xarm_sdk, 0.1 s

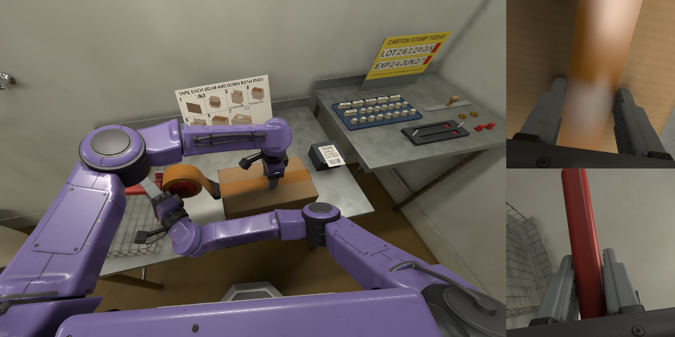R 430 283 252, 73 66 15, 4 -27 96, 26. L 474 -85 179, 0 0 -100, 99 15 0, 48. Base. Head -4 54. Camera 124 -4 732, 58 -4 -81, -7 -100 0
right.set_servo_cartesian([429.5, 283.1, 251.9, 81.0, -12.7, 134.2])
right.set_gripper_position(238)
left.set_servo_cartesian([474.3, -85.4, 178.9, 179.9, -0.1, 98.6])
left.set_gripper_position(438)
base.move(0.0, 0.0, 0.0)
head.move(-3.9, 54.1)

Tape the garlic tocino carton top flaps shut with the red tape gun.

right.set_servo_cartesian([429.5, 280.0, 244.5, 80.4, -13.6, 134.3])
right.set_gripper_position(0)
left.set_servo_cartesian([473.3, -85.8, 171.3, 180.1, -0.1, 98.6])
base.move(0.1, 0.0, 0.0)
